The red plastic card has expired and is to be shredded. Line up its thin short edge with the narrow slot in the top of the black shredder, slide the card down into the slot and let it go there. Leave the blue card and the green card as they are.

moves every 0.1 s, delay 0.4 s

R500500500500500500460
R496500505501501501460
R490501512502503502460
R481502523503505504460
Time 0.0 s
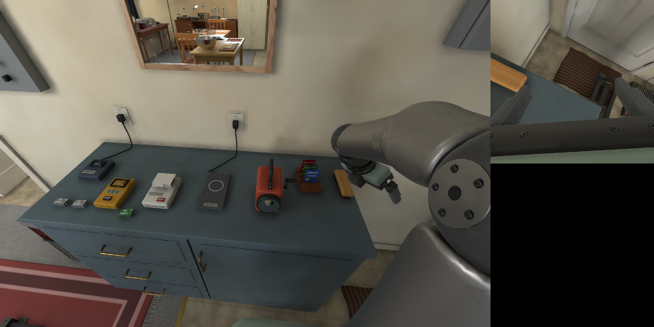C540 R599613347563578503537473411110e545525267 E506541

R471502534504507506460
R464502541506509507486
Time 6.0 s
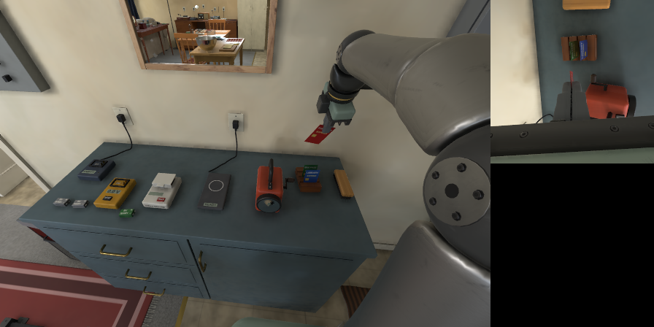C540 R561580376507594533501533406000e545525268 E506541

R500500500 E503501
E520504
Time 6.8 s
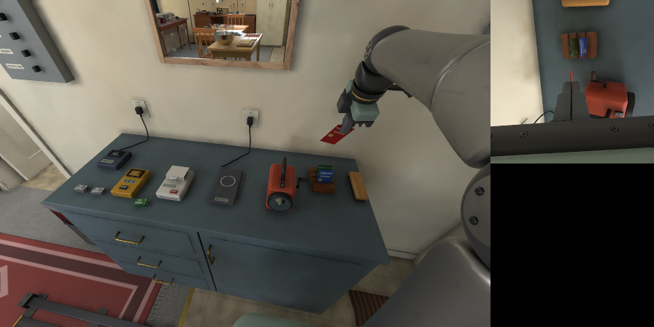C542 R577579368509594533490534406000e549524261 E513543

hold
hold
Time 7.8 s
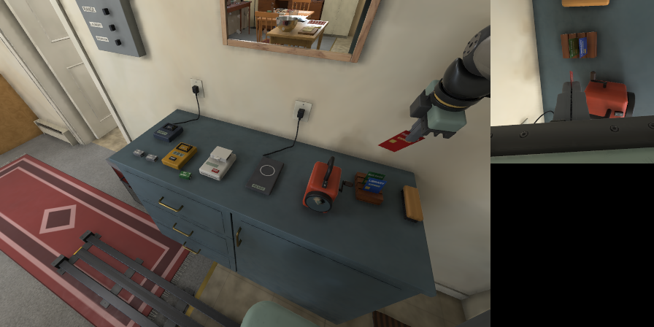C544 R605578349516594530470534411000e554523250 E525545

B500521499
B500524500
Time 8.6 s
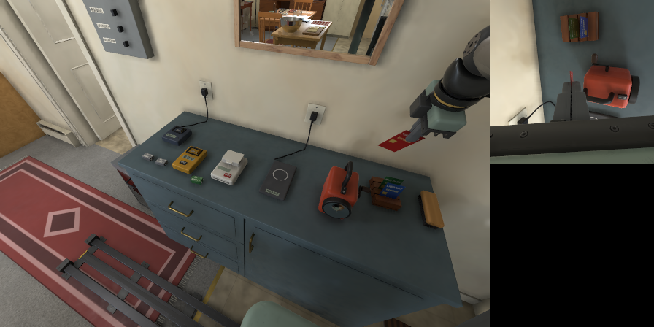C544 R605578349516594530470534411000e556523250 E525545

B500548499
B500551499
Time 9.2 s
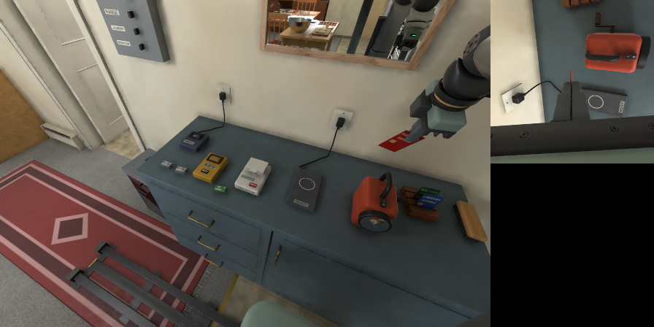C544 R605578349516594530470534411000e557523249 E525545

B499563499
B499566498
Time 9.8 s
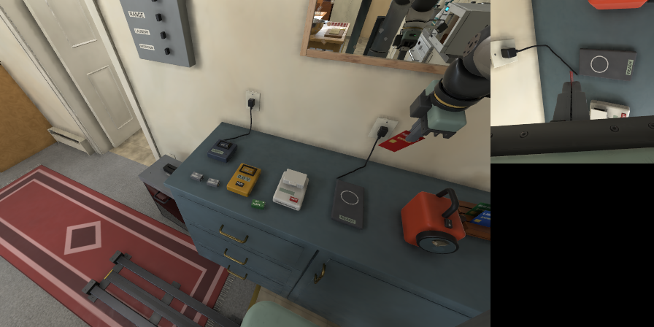C544 R605578349516594530470534411000e558523249 E525545

B499573498
B499574499
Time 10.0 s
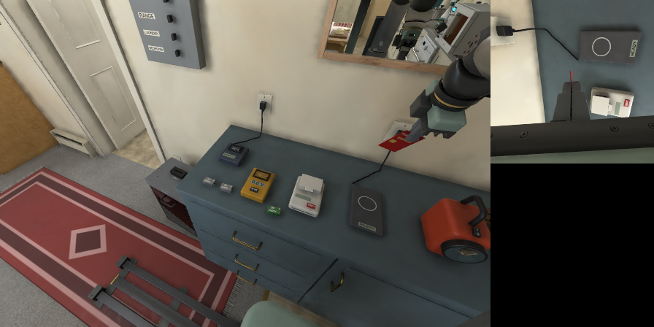C544 R605578349516594530470534411000e558523249 E525545

B498574499
B499574498
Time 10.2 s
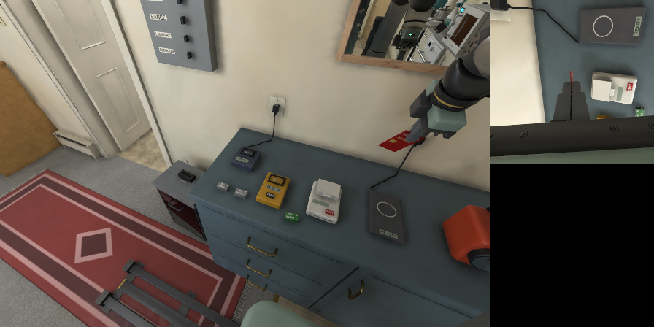C544 R605578349516594530470534411000e558523249 E525545

B499575498
B498575499
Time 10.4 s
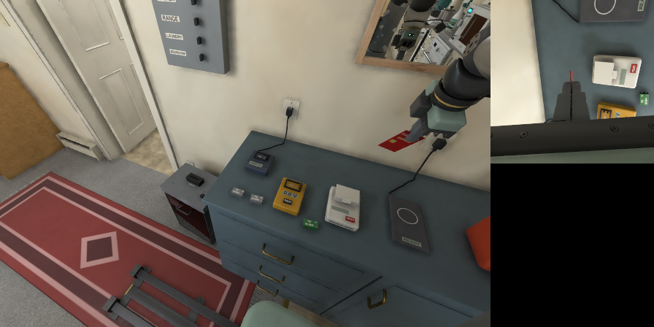C544 R605578349516594530470534411000e558523249 E525545

B498575499
B498574498
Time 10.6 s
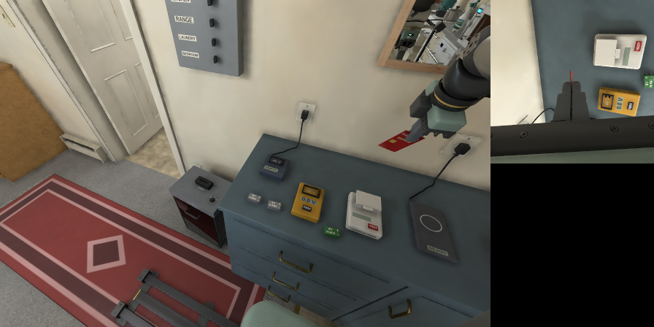C544 R605578349516594530470534411000e558523249 E525545

B499574498
B499574498
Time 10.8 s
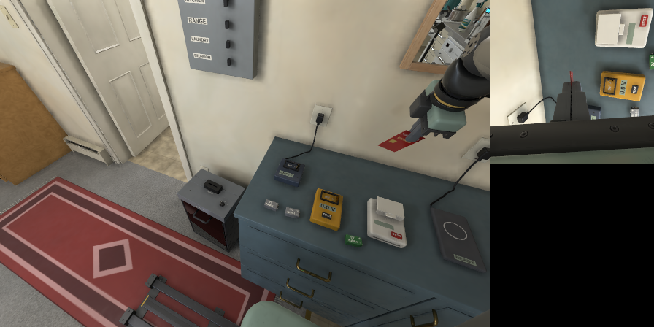C544 R605578349516594530470534411000e558523249 E525545

B498572499
B497571499
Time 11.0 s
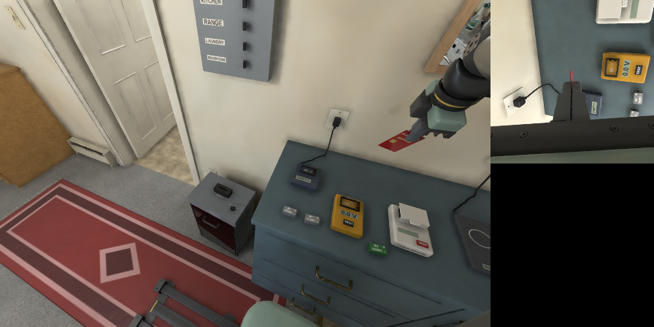C544 R605578349516594530470534411000e558523249 E525545

B498569499
B499568498
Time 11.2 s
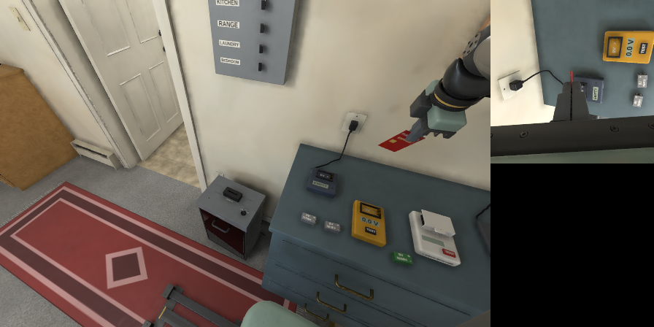C544 R605578349516594530470534411000e558523249 E525545

B498567498
B497565499
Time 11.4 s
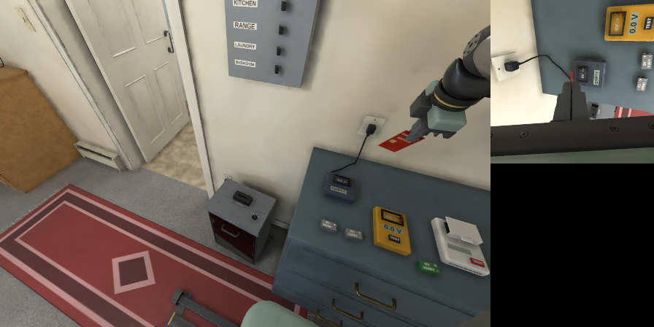C544 R605578349516594530470534411000e558523249 E525545

B497563499
B498560499
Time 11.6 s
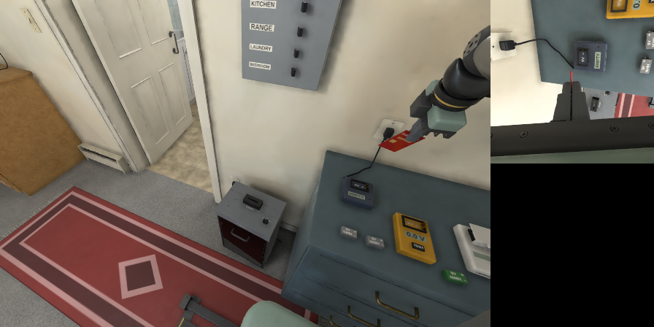C544 R605578349516594530470534411000e558523249 E525545

B499557499
B498555499
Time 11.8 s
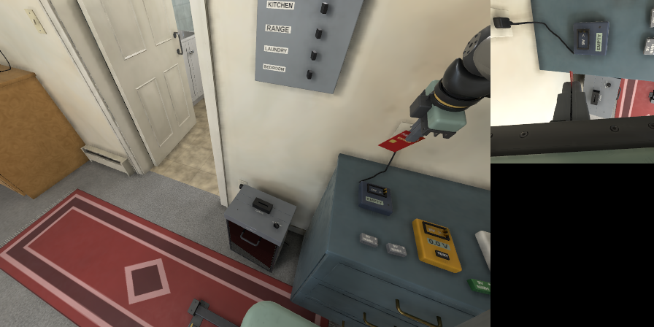C544 R605578349516594530470534411000e558523249 E525545

B497553498
B498550499
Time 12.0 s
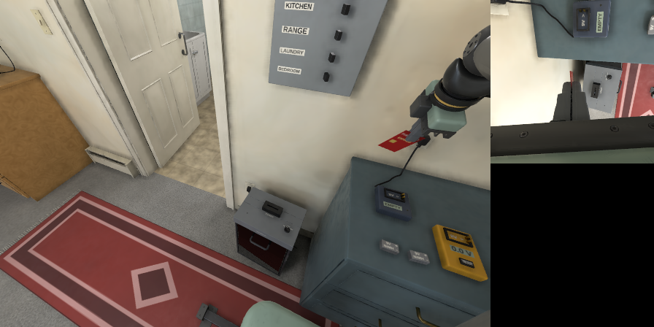C544 R605578349516594530470534411000e557523249 E525545

B499546499
B499543499
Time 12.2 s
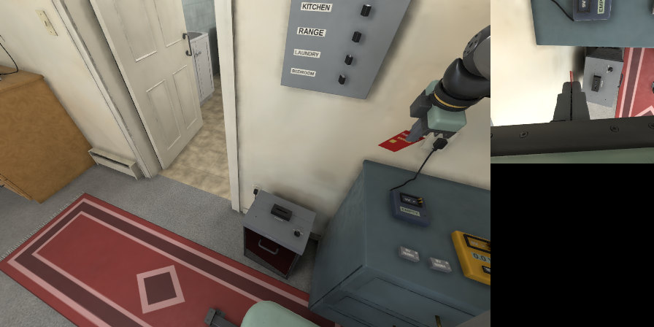C544 R605578349516594530470534411000e557523249 E525545

B498540499
B498537499
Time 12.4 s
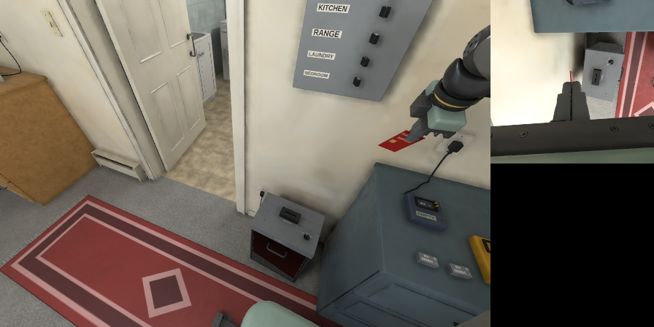C544 R605578349516594530470534411000e557523249 E525545

B499534499
B499530500
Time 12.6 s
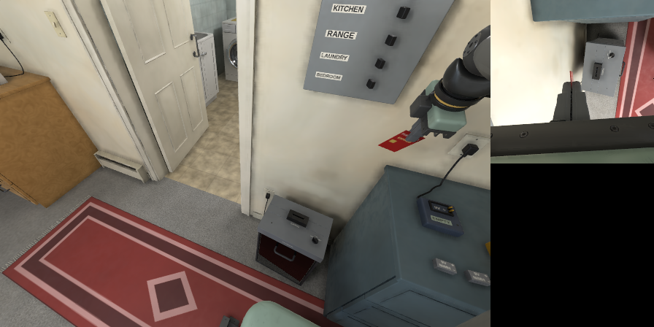C544 R605578349516594530470534411000e557523249 E525545

B498526500
B499523499
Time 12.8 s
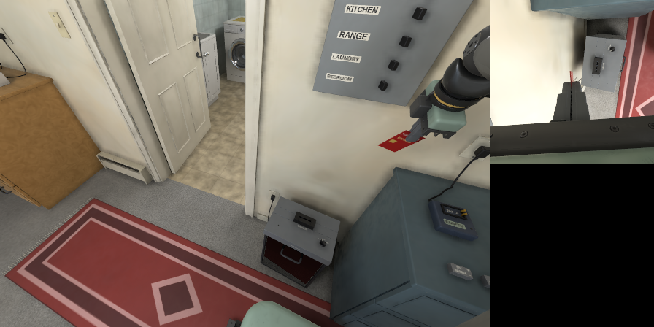C544 R605578349516594530470534411000e556523250 E525545

B500519499
B499515500
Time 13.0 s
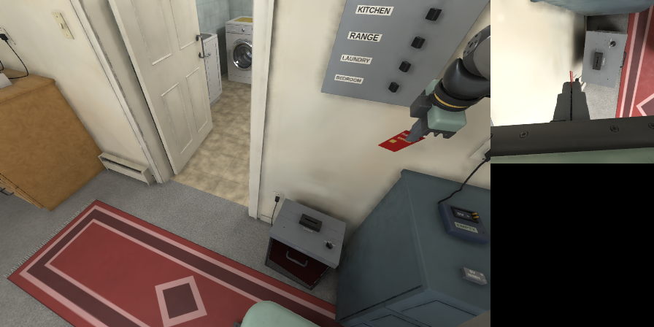C544 R605578349516594530470534411000e556523250 E525545

B499511500
B500507500
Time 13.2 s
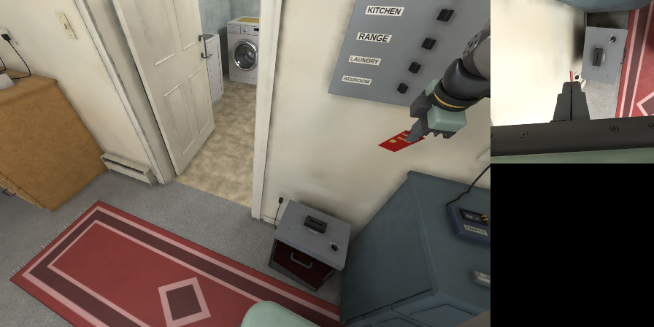C544 R605578349516594530470534411000e556523250 E525545

B500504500
hold
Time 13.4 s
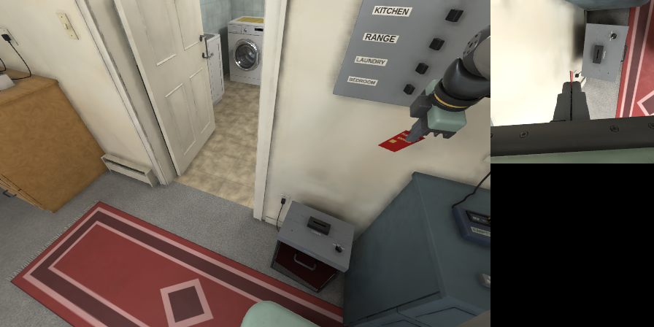C544 R605578349516594530470534411000e555523250 E525545

hold
hold
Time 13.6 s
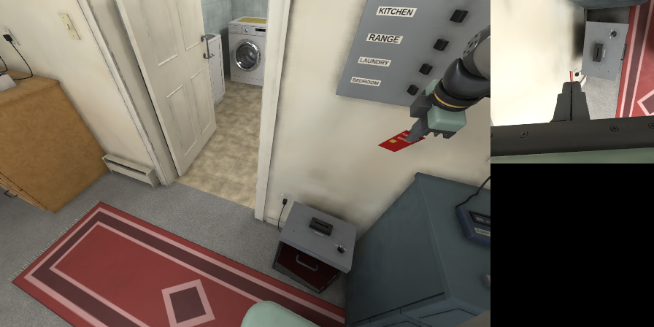C544 R605578349516594530470534411000e555523250 E525545

hold
R497507504
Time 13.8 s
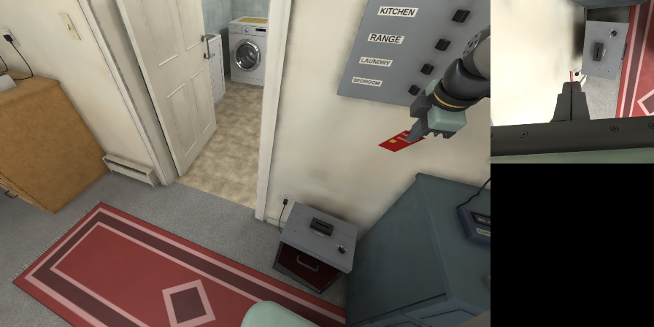C544 R605578349516594530470534411000e554523250 E525545

R494517510499501499500
R490530518498502498500
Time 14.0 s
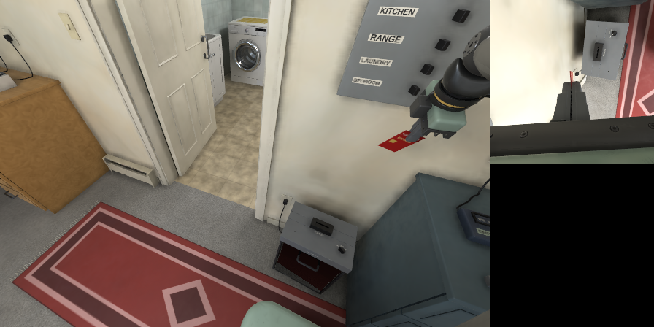C544 R605578349516594530470534411000e554523250 E525545

R487540522497502497500
R486547524497503497500
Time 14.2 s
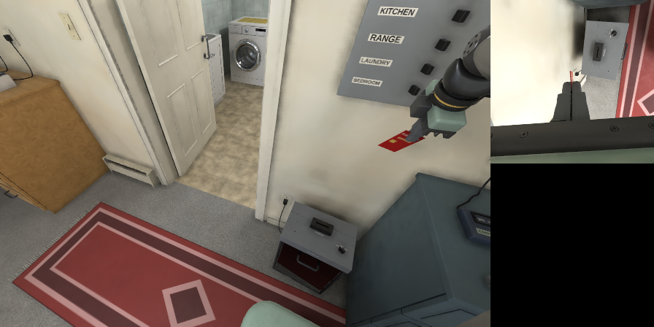C544 R605578349516594530470534411000e554523250 E525545

R485550524497503497500
R485551524496503498500
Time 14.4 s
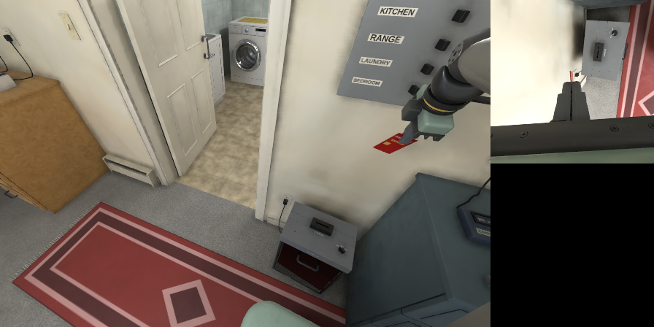C544 R604583352517594529469533411000e555523252 E525545

R486552522496503498500
R488554520495502497500
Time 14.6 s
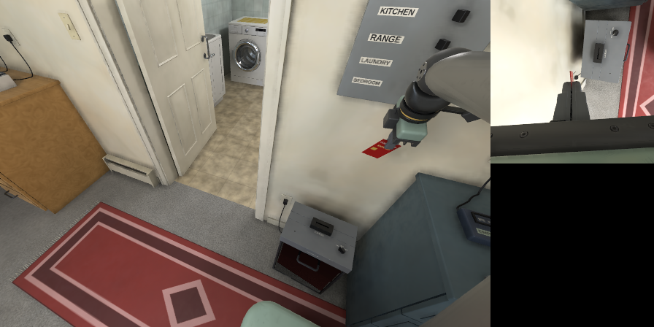C544 R601593357520594526468532411000e556524256 E525545

R489555518495502497500
R490555516495503498500
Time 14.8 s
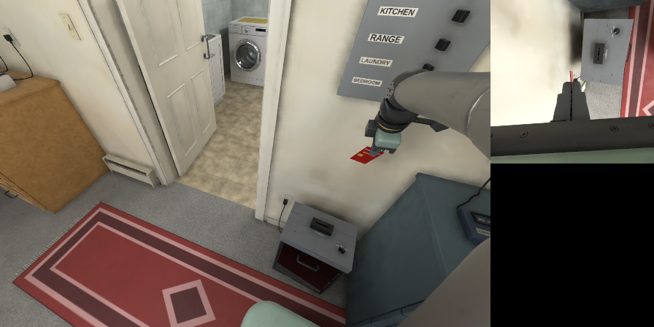C544 R597604362522595523467530410000e558526262 E525545

R491555514495503498500
R492556513494503498500
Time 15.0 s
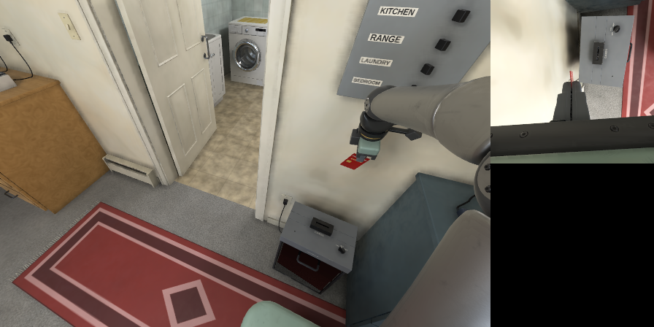C544 R594616367524595519465527410000e560528270 E525545

R493557511494503499500
R494557509494503499500
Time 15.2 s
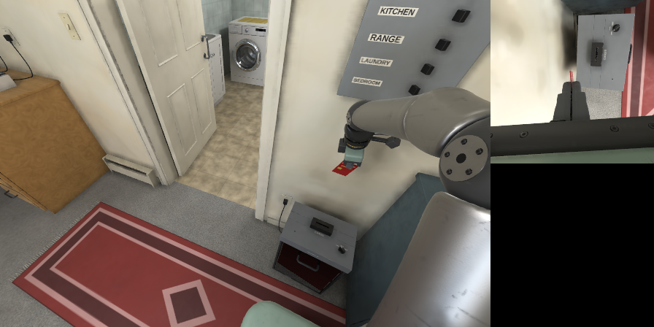C544 R592628371527595515464524410000e561532279 E525545

R495557507494503498500
R495558505493503498500
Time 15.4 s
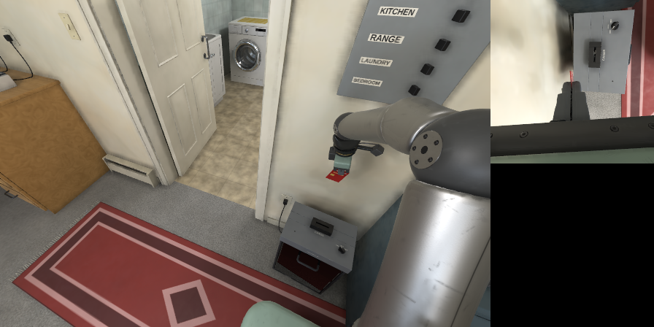C544 R590640374528595510462521410000e562537288 E525545

R497558503493503499500
R498557502493503499500
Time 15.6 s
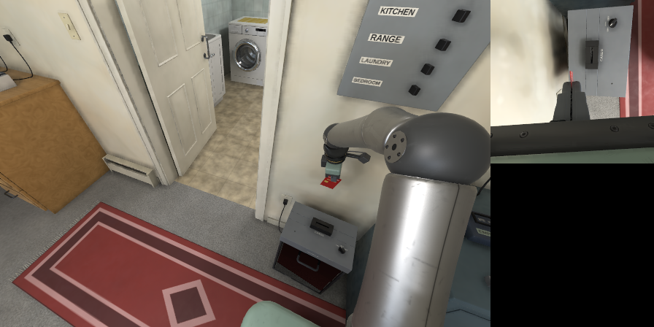C544 R589653376529596505460517410000e562544297 E525545

R498554502493503499500
R498546502495503499500
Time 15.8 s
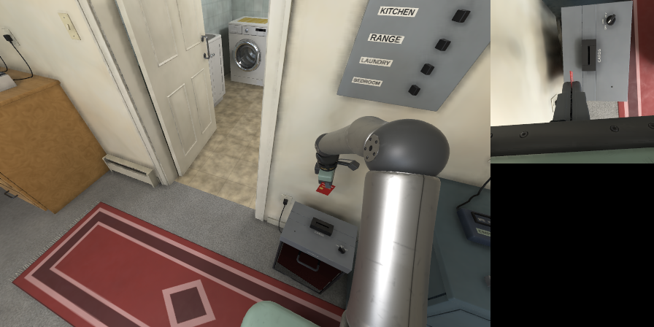C544 R588666377531595499458513410000e561551305 E525545

R499538501496502499500
R499526500497501500500
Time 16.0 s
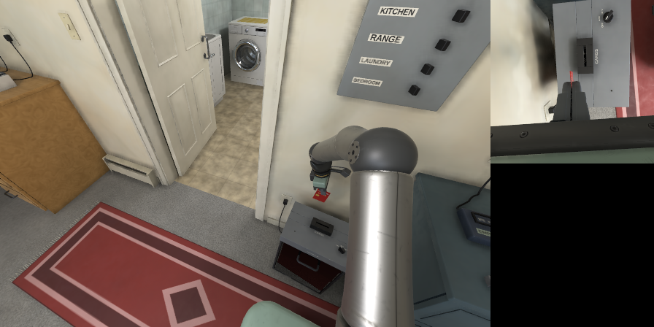C544 R587679378531595493456508410000e561560313 E525545

R499516500498501500500
R499507501
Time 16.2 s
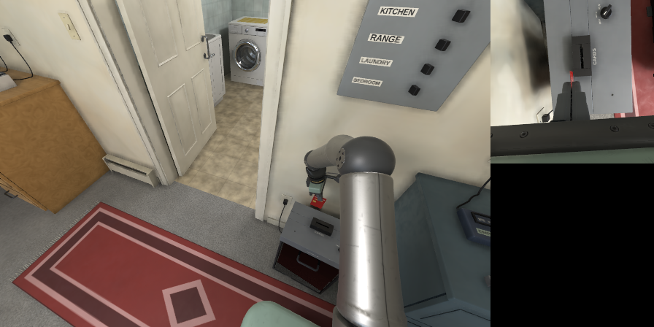C544 R586690378532594487454503411000e561570320 E525545

hold
R500500500
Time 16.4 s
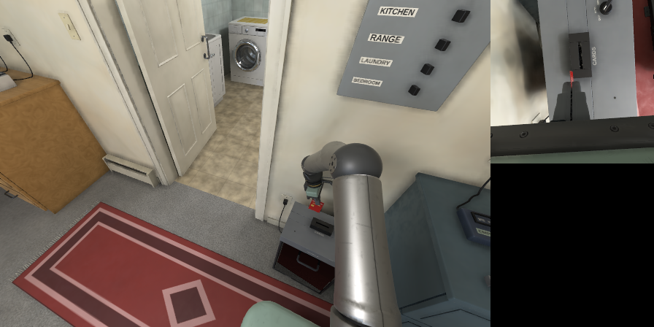C544 R586698379532593484453501412000e560578324 E525545

hold
R501500499
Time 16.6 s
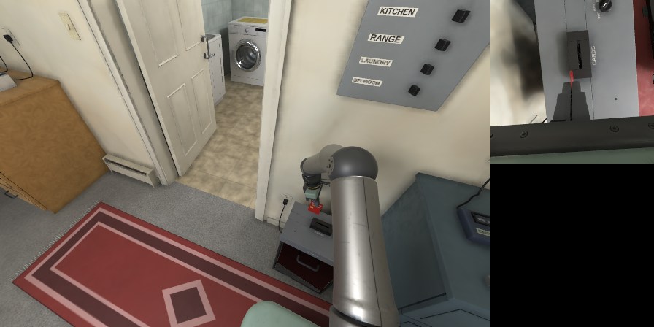C544 R586700379532593483452500412000e561581325 E525545

R507502494
R513504488
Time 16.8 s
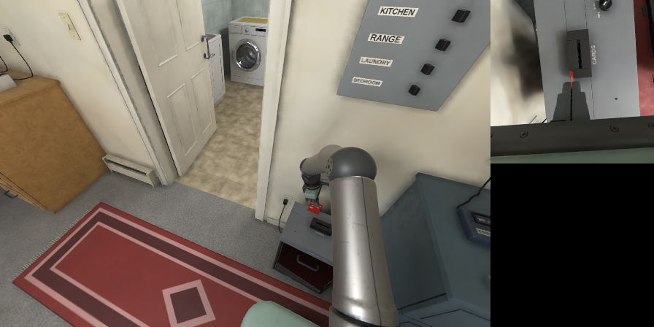C544 R586701379532593483452500412000e560582326 E525545

R518505483
R521506481
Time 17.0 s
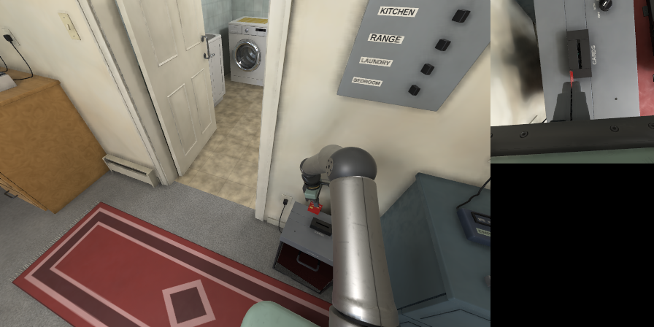C544 R586701379532593483452500412000e560582325 E525545

R520507482500499500500
R515508486
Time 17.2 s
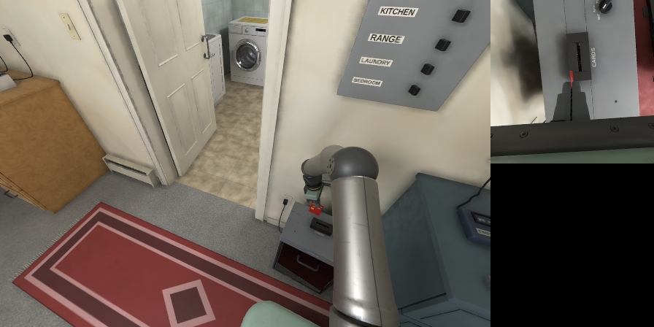C544 R588701377532593483452500412000e561581325 E525545

R509510491
R504512496
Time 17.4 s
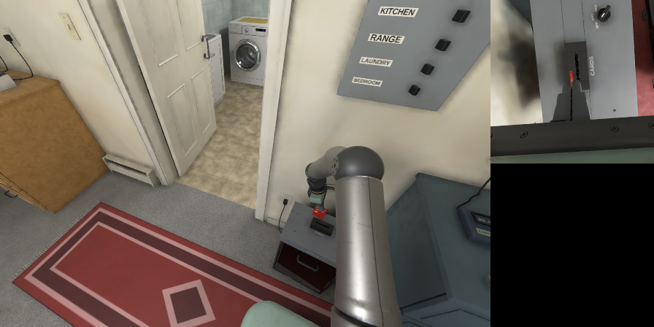C544 R592703373532593483452500412000e563580324 E525545

R502512499
R501512500
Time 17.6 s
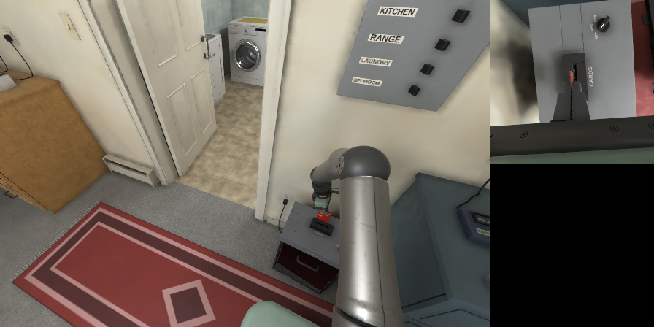C544 R596704369532593483453500412000e565579324 E525545

R500512500
R500512500
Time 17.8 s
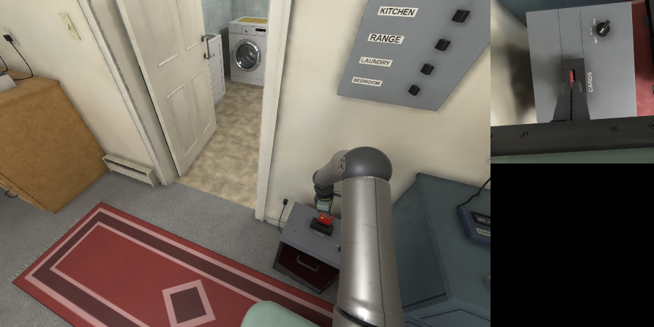C544 R598707368532593483453500412000e566580324 E525545

R500513500
R500514500
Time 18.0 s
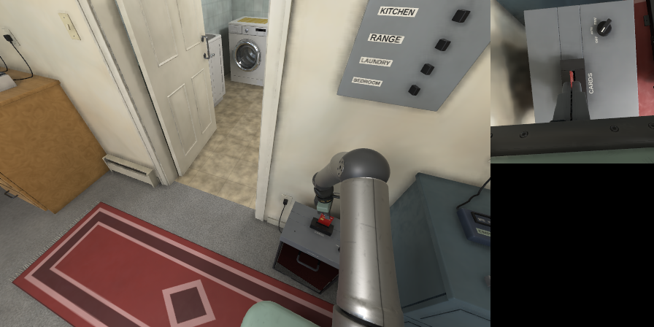C544 R598709368532593483453500412000e567582324 E525545

R499513500
R499512500
